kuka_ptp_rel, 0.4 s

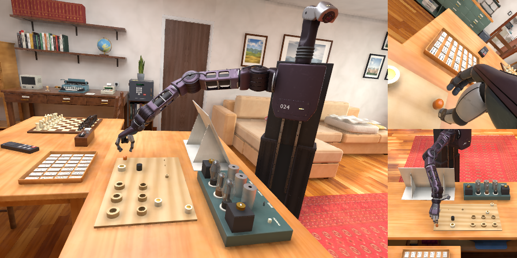R joints 73 77 -116 57 69 -28 69, 401 -668 862, 0 1 -100, 49 -87 -1, 33, tips 13 17 104, 20 62 105, 5 62 105, -8 34 56, -18 33 50. Torso joints 724. Base. Camera 1074 27 1259, -85 -44 -28, -48 88 8

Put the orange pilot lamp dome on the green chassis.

PTP_REL {A1 -1.97, A2 -1.77, A3 0.21, A4 -4.42, A5 5.70, A6 1.89, A7 -4.91}
GRIP(32.1)
